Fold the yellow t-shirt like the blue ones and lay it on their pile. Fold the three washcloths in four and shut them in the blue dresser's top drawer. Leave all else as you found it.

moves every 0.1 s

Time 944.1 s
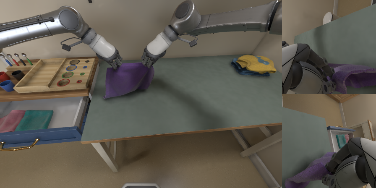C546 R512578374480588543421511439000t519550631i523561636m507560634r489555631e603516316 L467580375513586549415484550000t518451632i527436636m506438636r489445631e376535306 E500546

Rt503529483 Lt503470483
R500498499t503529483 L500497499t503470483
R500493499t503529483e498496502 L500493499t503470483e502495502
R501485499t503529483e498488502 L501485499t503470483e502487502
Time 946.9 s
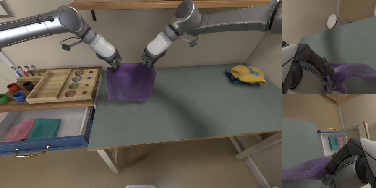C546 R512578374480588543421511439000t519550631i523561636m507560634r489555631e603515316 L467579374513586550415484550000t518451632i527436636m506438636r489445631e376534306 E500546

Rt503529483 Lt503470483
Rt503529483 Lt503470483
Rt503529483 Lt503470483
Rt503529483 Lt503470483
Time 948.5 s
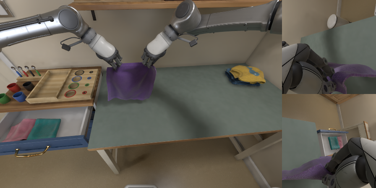C546 R512578374480588543421511439000t519550631i523561636m507560634r489555631e603515316 L467579374513586550415484550000t518451632i527436636m506438636r489445631e376534306 E500546

Rt503529483 Lt503470483
Rt503529483 Lt503470483
Rt503529483 Lt503470483
Rt503529483 Lt503470483
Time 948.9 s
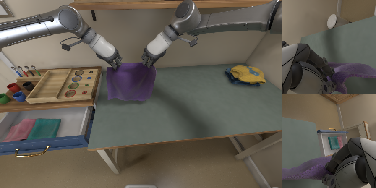C546 R512578374480588543421511439000t519550631i523561636m507560634r489555631e603515316 L467579374513586550415484550000t518451632i527436636m506438636r489445631e376534306 E500546

Rt503529483 Lt503470483
Rt503529483 Lt503470483
Rt503529483 Lt503470483
Rt503529483 Lt503470483
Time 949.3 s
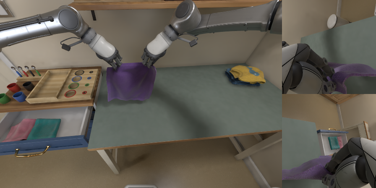C546 R512578374480588543421511439000t519550631i523561636m507560634r489555631e603515316 L467579375513586550415484550000t518451632i527436636m506438636r489445631e376534306 E500546

Rt503529483 Lt503470483
Rt503529483 Lt503470483
Rt503529483 Lt503470483
Rt503529483 Lt503470483
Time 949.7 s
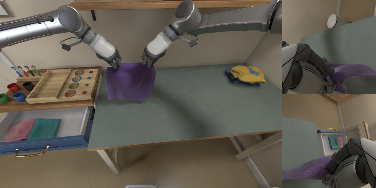C546 R512578374480588543421511439000t519550631i523561636m507560634r489555631e603515316 L467579374513586550415484550000t518451632i527436636m506438636r489445631e376534306 E500546

Rt503529483 Lt503470483
Rt503529483 Lt503470483
Rt503529483 Lt503470483
Rt503529483 Lt503470483
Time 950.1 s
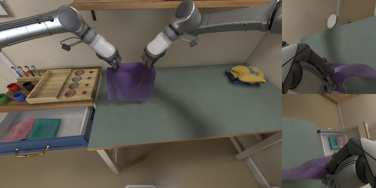C546 R512578374480588543421511439000t519550631i523561636m507560634r489555631e603515316 L467579374513586550415484550000t518451632i527436636m506438636r489445631e376534306 E500546

Rt503529483 Lt503470483
Rt503529483 Lt503470483
Rt503529483 Lt503470483
Rt503529483 Lt503470483
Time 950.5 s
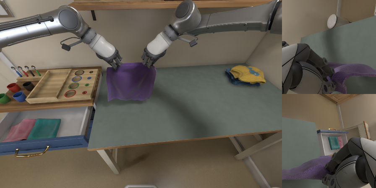C546 R512578374480588543421511439000t519550631i523561636m507560634r489555631e603515316 L467579374513586550415484550000t518451632i527436636m506438636r489445631e376534306 E500546

Rt503529483 Lt503470483
Rt503529483 Lt503470483
R505500498t503529483 L504500499t503470483
R512503498501500498500t503529483 L512503499500501500500t503470483
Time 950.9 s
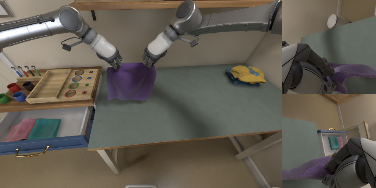C546 R513578374480588543421512439000t519550631i523561636m507560634r489555631e604515315 L468580375513586550415484550000t518451632i527436636m506438636r489445631e377535307 E500546

R518506497502499497500t503529483 L518505498t503470483
R518508497501499497500t503529483 L518507497500501501500t503470483
R517510495501499498500t503529483 L516509495500501501500t503470483
R515512492501499498500t503529483 L515511492501502501500t503470483
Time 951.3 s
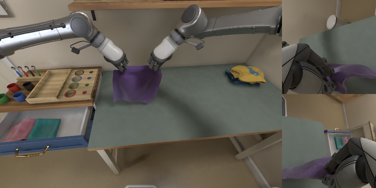C546 R520583373483588544423516438000t519550631i523561636m507560634r489555631e608516313 L475583373513586549416483552000t518451632i527436636m506438636r489445631e380536310 E500546

R512513490500498498500t503529483 L512513490t503470483
R509512489t503529483 L508513488500501501500t503470483
R505513487499498499500t503529483 L505513487499501501500t503470483
R503513485t503529483 L503513485t503470483
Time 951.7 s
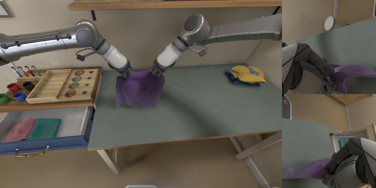C546 R524588368483589543425517436000t519550631i523561636m507560634r489555631e611518311 L478589369512586549417482553000t518451632i527436636m506438636r489445631e381539311 E500546

R501512483499499499500t503529483 L501512483499501500500t503470483e497503498
R500511482499499499500t503529483 L500511482t503470483
R500511482499499499500t503529483 L500511482499501500500t503470483
R500511482499499499500t503529483 L499512482499501501500t503470483
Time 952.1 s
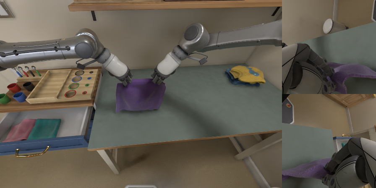C546 R524594361484589542426517435000t519550631i523561636m507560634r489555631e614519310 L478595362513587547418483554000t518451632i527436636m506438636r489445631e379540310 E500546

R500511483499499499500t503529483 L499512483499501501500t503470483
R500511483499499499500t503529483 L500512483t503470483
R501512483498499500500t503529483 L500512482498501500500t503470483
R501511483498499500500t503529483 L500511483t503470483
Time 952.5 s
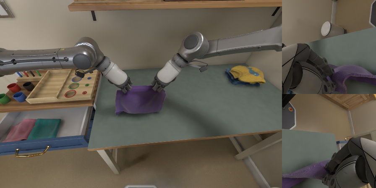C546 R524600354484590540427516434000t519550631i523561636m507560634r489555631e615520309 L478601355513588546419483556000t518451632i527436636m506438636r489445631e376543308 E500546

R500511483t503529483 L500511483t503470483
R500511483499499499500t503529483 L500511483499500501500t503470483
R500511483t503529483 L500511483498500501500t503470483
R500512483498499500500t503529483 L500512484498501500500t503470483
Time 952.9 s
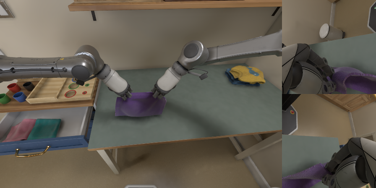C546 R524605348484591538428516433000t519550631i523561636m507560634r489555631e616521309 L478606348512589544419484556000t518451632i527436636m506438636r489445631e375545307 E500546

R500512483t503529483 L500512484t503470483e498504498
R500512484498500499500t503529483 L499512484499501500500t503470483
R500512484498499499500t503529483 L500512483498501501500t503470483
R500512485t503529483 L500513484t503470483
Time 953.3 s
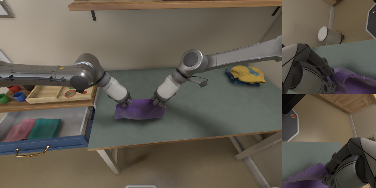C546 R524609342484592536428514432000t519550631i523561636m507560634r489555631e617523309 L478610342513590542419484557000t518451632i527436636m506438636r489445631e373547306 E500546

R500513485498499500500t503529483 L500513485498500500500t503470483
R500513484t503529483 L500513484497500500500t503470483
R500513484498499499500t503529483e497504504 L500513484t503470483
R500513485498499499500t503529483e497504504 L500513485498501500500t503470483
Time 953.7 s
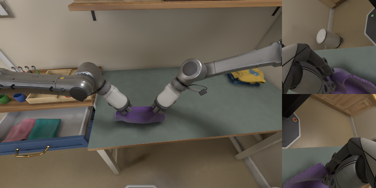C546 R524616335485593533429513431000t519550631i523561636m507560634r489555631e617525310 L478617335512591539420486558000t518451632i527436637m506438636r489445631e372551305 E500546

R500513486498500500500t503529483e499507503 L500514485498501500500t503470483
R500514485497500500500t503529483 L500514485498501501500t503470483
R500514485498499499500t503529483 L500513485498501501500t503470483
R500514485498499499500t503529483 L500514486498500500500t503470483
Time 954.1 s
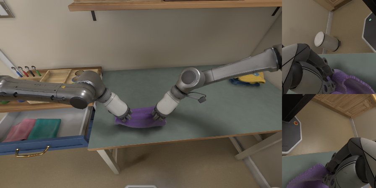C546 R524623329485594530430511430000t519550631i523561636m507560634r489555631e616528311 L478623329512592536420487559000t518451632i527436637m506438636r489445631e372555304 E500546

R500510488498499500500t503529483 L500511489498500500500t503470483
Rt503529483 L499505494t503470483
Rt503529483 Lt503470483
Rt503529483 Lt503470483
R500500499t503529483 Lt503470483
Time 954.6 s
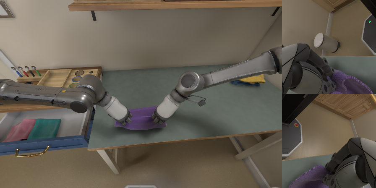C546 R524625327484595529430510429000t519550631i523561636m507560634r489555631e616530312 L478626327512593535420488559000t518451632i527436637m506438636r489445631e372557303 E500546

Rt503529483 Lt503470483
Rt503529483 Lt503470483
R500500499t503529483 L500500499t503470483
Rt503529483 L499501499t503470483
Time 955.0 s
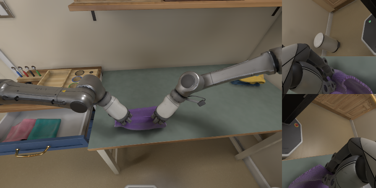C546 R524625327484595529430510429000t519550631i523561636m507560634r489555631e616530312 L478626327512593535420488559000t518451632i527436637m506438636r489445631e372557303 E500546

Rt503529483 Lt503470483
R500499500t503529483 Lt503470483
Rt503529483 L500499499t503470483
R500499500t503529483 L500499500t503470483
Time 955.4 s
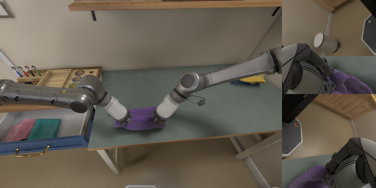C546 R523625327484595529430510429000t519550631i523561636m507560634r489555631e616530312 L478626327512593535420488559000t518451632i527436637m506438636r489445631e372557303 E500546

R500500506498499501500t503529483 L500500503499499500500t503470483
R500502513496497501500t503529483 L500501507498497500500t503470483
R500504517495496502500t503529483 L500502510497496500500t503470483
R499504517495497502500t503529483 L499502510497497500500t503470483
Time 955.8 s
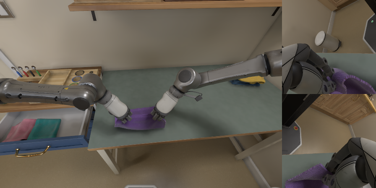C546 R523626333481596522433504426000t519550631i523561636m507560634r489555631e616535313 L478627331511594532418490556000t518451632i527436637m506438636r489445631e372557304 E500546

R499504516496497502500t503529483 L499503510497497500500t503470483
R499504515496497501500t503529483 L499503509497496500500t503470483
R499505515495497501500t503529483 L499504509497496500500t503470483
R498505516495498502500t503529483 L499505510497496499500t503470483
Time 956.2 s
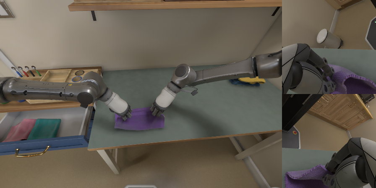C546 R523629339478597514436497423000t519550631i523561636m507560634r489555631e613541316 L477629335510595528415493552000t518451632i527436637m506438636r489445631e373558305 E500546

R499507515495498502500t503529483 L499506511497496499500t503470484
R499508515495498501500t503529483 L499507511497496499500t503470484
R499508515495499501500t503529483 L499508511497496499500t503470483
R498508514495499501500t503529483 L499508511496496499500t503470483
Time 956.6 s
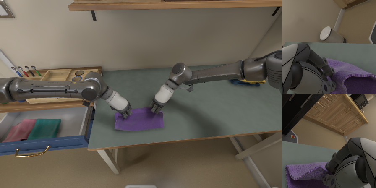C546 R522632346476597506438489422000t519550631i523561636m507560634r489555631e609547319 L477633340510597524412497547000t519451632i527436637m506438636r489445631e375560306 E500546

R498508513495499501500t503529483 L498508510496496499500t503470483
R499509513495499501500t503529483 L498509510497497499500t503470483
R499510513494500502500t503529483 L499510510497497499500t503470483i493526488
R498510513494500502500t503529483 L499510510497497499500t503470483
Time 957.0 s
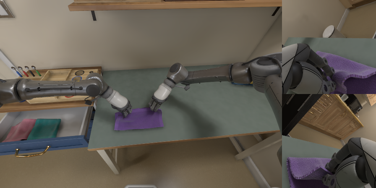C546 R521636351473596497439480423000t519550631i523561636m507560634r489555631e603554322 L476637345510598519410501543000t519451632i528437636m506438636r489445631e376563307 E500546

R499511512494501502500t503529483 L498510511496497499500t503470483
R499511512495501501500t503529483 L498511510496497499500t503470483i492525489m500514493r500501500
R499512511495501501500t503529483 L499512509496497499500t503471483e509508506
R498512510495501501500t503529483 L499511509497498499500t503471483
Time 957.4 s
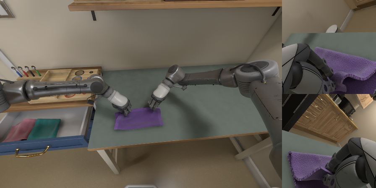C546 R521642356471595489439472426000t519550631i523561636m507560634r489555631e596562324 L475642349511598513408505539000t519450632i524435637m507438636r489446631e379566308 E500546

R499507506497500501500t503529483 L499506506t503470483
R500502501t503529483 L499502501500499500500t503470483i497527488m499513494
Rt503529483 Lt503470483
Rt503529483 Lt503470483
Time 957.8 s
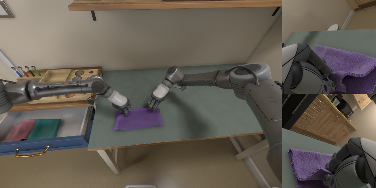C546 R520643357470595487440471426000t519550631i523561636m507560634r489555631e594565325 L475644350512599513408506538000t519450632i524435637m507438636r489446631e379567309 E500546

Rt503529483 Lt503470483
Rt503529483 Lt503470483
Rt503529483 Lt503470483
R501499499t503529483 Lt503470483
Rt503529483 Lt503470483
Rt503529483 Lt503470483
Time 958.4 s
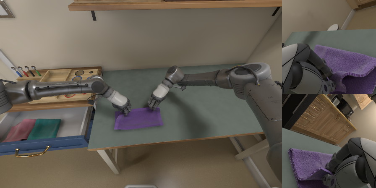C546 R520643358470595487440471426000t519550631i523562636m507560634r489555631e594565325 L475644350511599513408506538000t519450632i524435637m507438636r489446631e379567309 E500546

R500499499t503529484 Lt503470483
Rt503529484 Lt503470483
R500500500499500500500t503529483 L501501500499499501500t503470483
R500503502499500499500t503529483 L500504501497498502500t503470483
R499505503499500498500t503529483 L500506502496496503500t503470483
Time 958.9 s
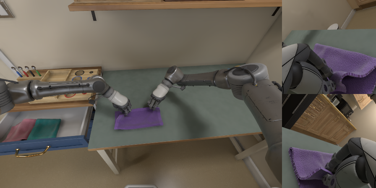C546 R520644359471595486439471426000t519550631i523562636m507560634r489555631e592566325 L475645351509599510407505536000t519450632i524435637m507438636r489446631e380568309 E500546

R499506503499501498500t503529483 L500507502496496503500t503470483
R499506503499501498500t503529483 L500507502496496503500t503470483
R499506503499500498500t503529483 L500506502496496502500t503470483
R499504502500500498500t503529483 L500504501497497502500t503470483
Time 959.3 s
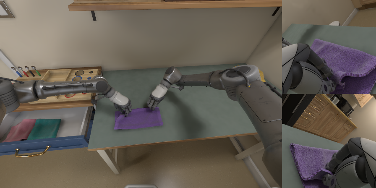C546 R520647360474595484438471427000t519550631i523562636m507560634r489555631e589568326 L475648352505600504405504530000t519450632i524435637m507438636r489446631e383569311 E500546

Rt503529483 L500502500t503470483
Rt503529483 Lt503470483
Rt503529483 L500499499500499500500t503470483
Rt503529483 Lt503470483
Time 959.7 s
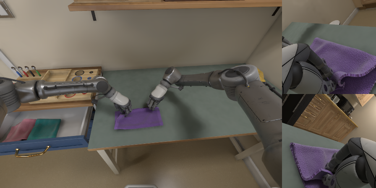C546 R520647360474596485438472427000t519550631i523562636m507560634r489555631e588568326 L475648352505600504404503529000t519450632i524435637m507438636r489446631e383569311 E500546

Rt503529483 Lt503470483
Rt503529483 L499500499500500501500t503473486i497525489m499512494r500499500
Rt503529483 L498500499500500502500t501487494i499517493m499507496r500496500
Rt503529483 L498499500500500503500t499505501i499506498m500501499r500492500
Rt503529483m499490495 L497499500499500504500t498513503i497499499m500497500r500491500
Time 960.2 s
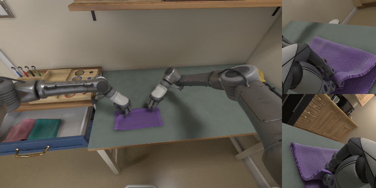C546 R520647360474596485438472427000t519550631i523562636m507560634r489555631e588568326 L474649352502600504404501529000t518452632i527436637m506438636r489442631e384568312 E500546

Rt503529483 L497500500i498501499m500499500r500494500
Rt503529483 L497499500500500501500t498512502i499497499m500496500r500494500
Rt503529483 L497499500t499504500i499499499m500499499r500498500
Rt503529483 L497499500t499504499i499496499m500495499r500495500
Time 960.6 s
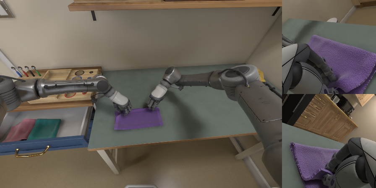C546 R520647360474596485438472427000t519550631i523562636m506560634r489555631e588568326 L472649353500600503404499529015t516466635i524435635m506434636r489434631e384568312 E500546

Rt503529483 L497499500t500500499i500498499m500498499r500499500
Rt503529483 L497499500t500503500i500495500m500495500r500496500
Rt503529483 L497499500i500496500m500497500r500497500
Rt503529483 L496499500t499506500i500493500m500495500r500494500
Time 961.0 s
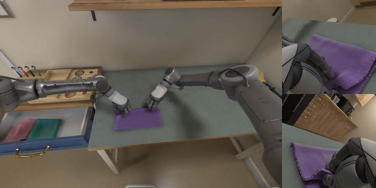C546 R520647360474596485438472427000t519550631i523562636m506560634r489555631e588568326 L471649353500600503404499529022t515468634i524429635m506429635r489430631e383568312 E500546

Rt503529483 L496499500t499504500i501497501m500498500
Rt503529483 L496499500t499506500i501496501m500495500r500494500
Rt503529483 L495499500m500496500
Rt503529483 L492500501i500498500m500496500
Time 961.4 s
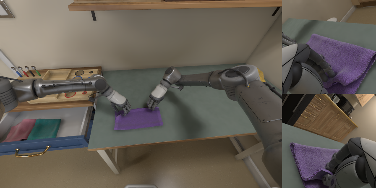C546 R520647360474595485438472427000t519550631i523562636m506560634r489555631e588568326 L469648354500600503404499529034t514474634i525424636m506423635r488424631e382568311 E500546

Rt503529483 L489500502
Rt503529483 L488499503e499497500
Rt503529483 L488499503m500502500
Rt503529483 L488499503i500502499m500503500
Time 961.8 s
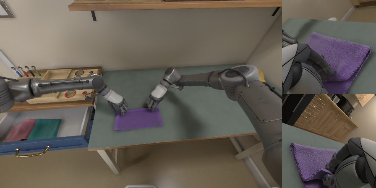C546 R520647360474595485438472427000t519550631i523562636m506560635r489555631e588568326 L465648355500600503404499529039t514475634i525421636m506420636r488423631e380566310 E500546

Rt503529483 L488500503i500503499m500504500
Rt503529483 L488500503i499505499
Rt503529483 L488500503
Rt503529483 L488500503i499504500
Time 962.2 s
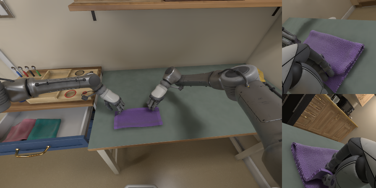C546 R520647360474595485438472427000t519550631i523562636m506560635r489555631e588568326 L460649356500600503404499529036t514475634i525422635m506423636r488423631e379566308 E500546

Rt503529483 L488499503i500502500
Rt503529483 L488499503i501499501
Rt503529483 L489494503t500501500i501497500m500499500r500499500
Rt503529483 L492487502
